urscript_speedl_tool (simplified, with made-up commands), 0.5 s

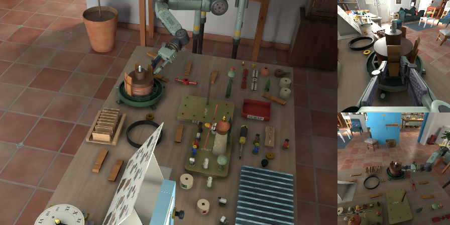R -57 1139 1621, -62 43 -66, -73 1 68, 32. Base. Camera 1251, 1 66 75, 100 -2 0

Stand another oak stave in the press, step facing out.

speedl(in_tool([0.021, -0.020, -0.083, 0.01, -0.02, -0.03]), a=5)
rq_move(178)
set_base([0.000, 0.000, 0.000])
